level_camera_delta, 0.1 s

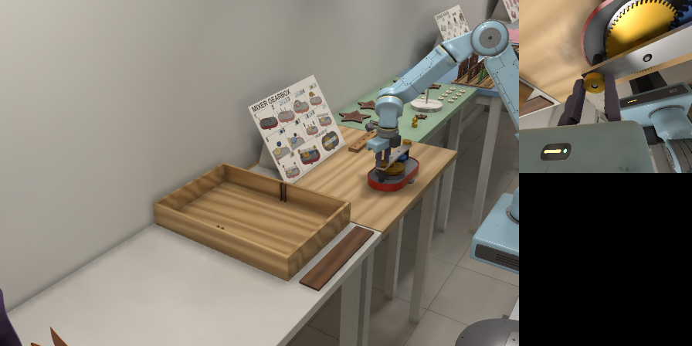R 380 748 1525, 0 100 0, 78 0 63, 29. Base. Camera 1702, -2 46 89, 100 4 0

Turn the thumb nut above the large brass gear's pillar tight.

R500500500500501500491 B500500500
